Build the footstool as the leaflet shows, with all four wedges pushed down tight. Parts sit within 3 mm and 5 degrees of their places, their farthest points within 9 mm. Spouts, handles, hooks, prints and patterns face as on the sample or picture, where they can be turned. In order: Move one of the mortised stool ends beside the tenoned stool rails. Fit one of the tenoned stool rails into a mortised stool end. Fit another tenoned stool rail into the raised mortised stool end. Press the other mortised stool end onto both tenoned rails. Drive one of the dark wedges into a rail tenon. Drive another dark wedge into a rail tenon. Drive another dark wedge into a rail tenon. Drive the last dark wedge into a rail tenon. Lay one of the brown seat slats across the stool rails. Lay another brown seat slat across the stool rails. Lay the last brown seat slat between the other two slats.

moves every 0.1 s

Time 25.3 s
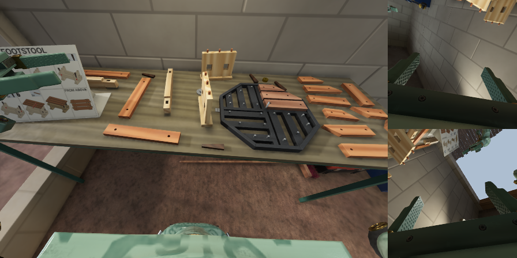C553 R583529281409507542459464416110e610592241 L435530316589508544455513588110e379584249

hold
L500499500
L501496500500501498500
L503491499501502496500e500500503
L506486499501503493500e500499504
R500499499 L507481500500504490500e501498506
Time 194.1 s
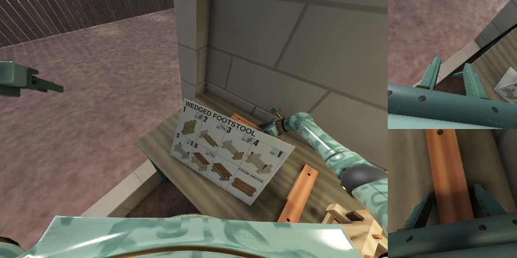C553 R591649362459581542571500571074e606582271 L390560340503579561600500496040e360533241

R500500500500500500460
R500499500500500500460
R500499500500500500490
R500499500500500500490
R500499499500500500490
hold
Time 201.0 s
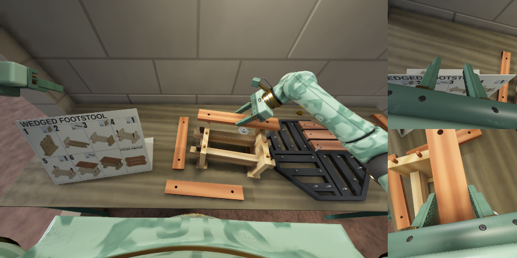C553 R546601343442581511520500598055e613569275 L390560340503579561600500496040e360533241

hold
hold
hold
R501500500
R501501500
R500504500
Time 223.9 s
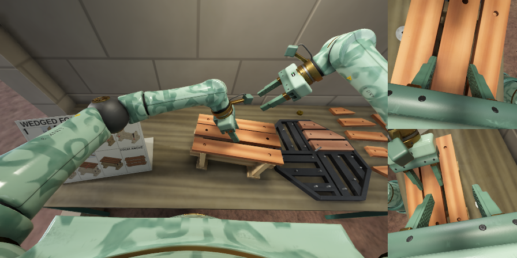C553 R560577342442581511520501598068e621555274 L542606326552584488481498402055e445558310

L500500500500500500513
hold
hold
hold
L499498499
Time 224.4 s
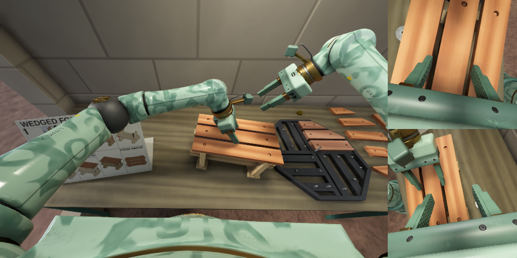C553 R560577342442581511520501598068e621555274 L542606326552584488481498402068e445559310

L499493499
L500486500500500500508
L500474500
L500462499
L500454499
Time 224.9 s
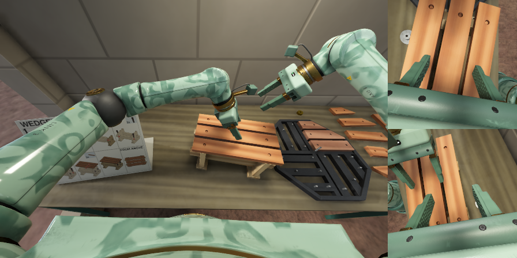C553 R560577342442581511520501598068e621555274 L542595326552584488481498402076e444552311

L500451500
L500453499500500500500
L500458499
L500470499
L500481499
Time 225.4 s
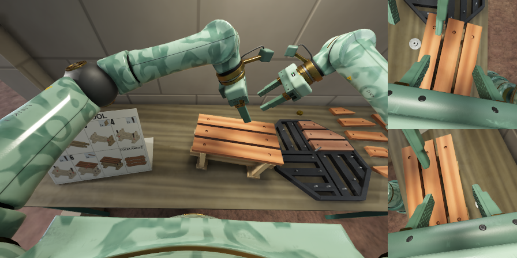C553 R560577342442581511520501598068e621555274 L542572326552584489481498402076e445539313

L500491500
hold
hold
hold
hold
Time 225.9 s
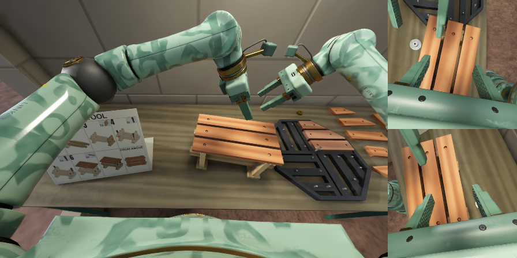C553 R560577342442581511520501598068e621555274 L542570326552584489481498402076e445537313

hold
hold
hold
hold
hold
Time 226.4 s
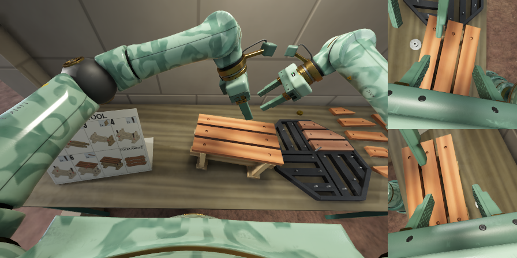C553 R560577342442581511520501598068e621555274 L542570326552584489481498402076e445537313

done
